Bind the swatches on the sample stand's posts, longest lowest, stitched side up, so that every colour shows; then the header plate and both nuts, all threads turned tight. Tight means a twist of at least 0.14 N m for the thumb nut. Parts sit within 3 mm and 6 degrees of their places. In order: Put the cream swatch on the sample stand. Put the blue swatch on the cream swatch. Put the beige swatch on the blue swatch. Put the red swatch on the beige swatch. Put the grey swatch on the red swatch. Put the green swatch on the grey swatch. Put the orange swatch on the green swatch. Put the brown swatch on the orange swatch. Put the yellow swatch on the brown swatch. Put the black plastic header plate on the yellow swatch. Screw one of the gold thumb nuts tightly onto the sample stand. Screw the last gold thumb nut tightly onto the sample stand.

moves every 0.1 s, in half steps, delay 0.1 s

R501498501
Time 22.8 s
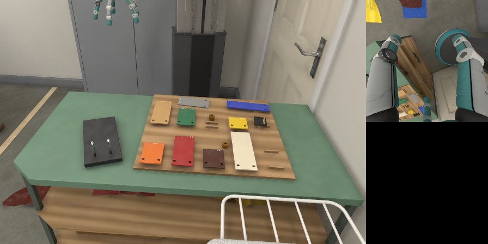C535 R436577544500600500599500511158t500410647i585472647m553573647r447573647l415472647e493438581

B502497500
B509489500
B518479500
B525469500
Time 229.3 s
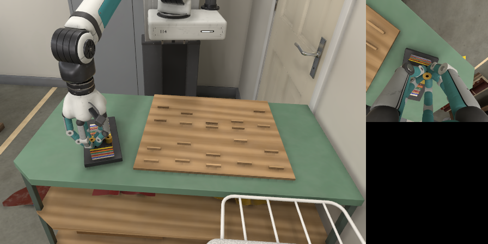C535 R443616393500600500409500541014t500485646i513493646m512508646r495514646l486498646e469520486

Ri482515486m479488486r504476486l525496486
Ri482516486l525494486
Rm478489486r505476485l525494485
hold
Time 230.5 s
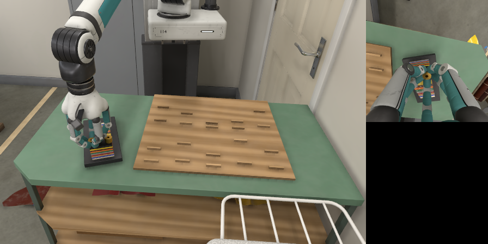C535 R443616393500600500431500572013t500485646i514495646m511509646r491512646l485497647e469520486

Rt500502499i498502499m497499499r501498499l503500499
Rt500499500i500499500m501500500r500501500l499500500
hold
Rt500499499i500500499m499501499r499499499
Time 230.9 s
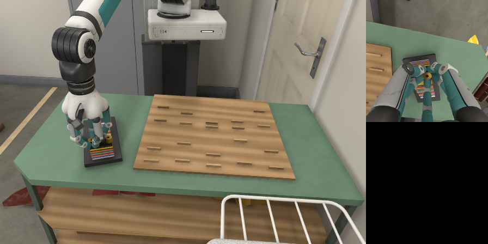C535 R443616393500600500431500573016t500484647i515494647m513510647r492514647l484498647e470520486

Ri501501499m499501499r499500499l499498499
Rt500496500i504500499m501504499r497502499l496497500
Rt500495501i506500500m501507500r496504500l494495500
Rm500507500l493494501
Rt500498500l493493501
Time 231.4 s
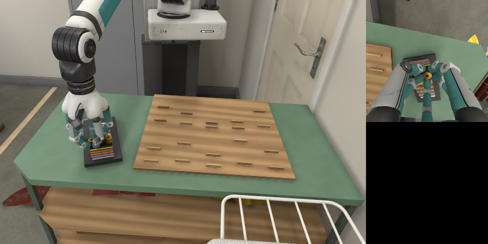C535 R443616393500600500432500573023t500480646i518493646m514513646r489516646l483498645e470520486

R501492501i501500500m499502500r499500500l493493502
R501476501l493493503
R504450510l494494503
R508418526l499500501
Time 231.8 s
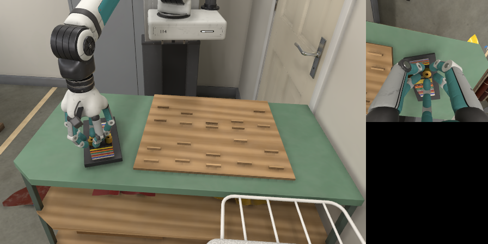C535 R443614393500600500432500573028t500478646i521493646m513518646r487518647l477491646e470519487

R510402537l503503500
R510408540
R508430534
R505454523501500499500
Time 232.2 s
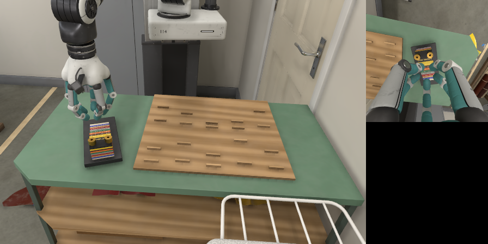C535 R445595400499600499432500573028t500478646i521493646m513518646r487518647l478492647e472503495

R502474514
hold
R500496503
hold
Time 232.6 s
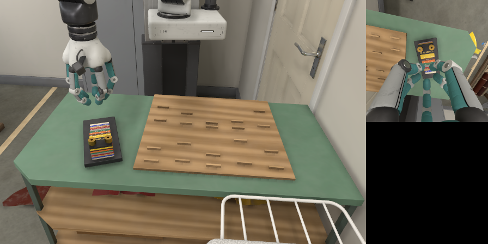C535 R446589403500600500432500573028t500478646i521493646m513518646r487518647l479493647e473499498

hold
hold
hold
hold
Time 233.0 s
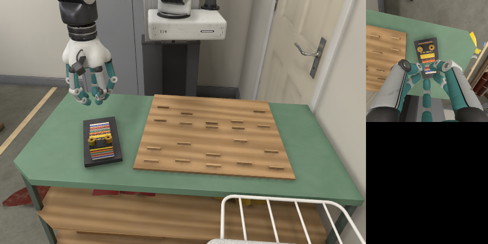C535 R446589403500600500432500573028t500478646i521493646m513518646r487518647l479493647e473499498

hold
hold
hold
hold
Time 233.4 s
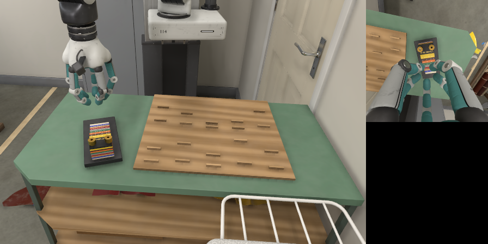C535 R446589403500600500432500573028t500478646i521493646m513518646r487518647l479493647e473499498

done
